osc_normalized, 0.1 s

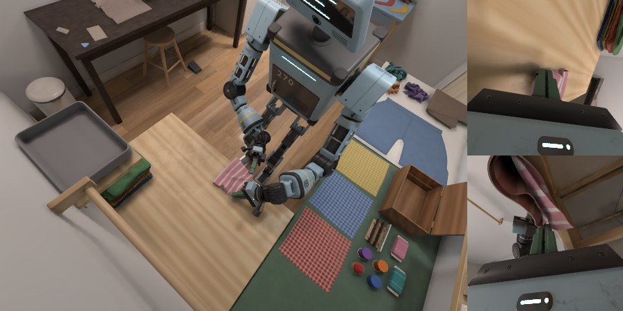R 430 117 775, 90 44 0, -10 20 -98, 3. L 578 144 789, 40 -60 -69, 8 -73 68, 3. Base. Camera 879 252 1709, -42 -24 -87, -70 70 14

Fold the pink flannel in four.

[0.000, 0.000, 0.000, 0.000, 0.000, 0.000, 0.98, -0.002, 0.014, -0.004, -0.037, -0.007, 0.000, 1.00, 0.000, 0.000, 0.000]
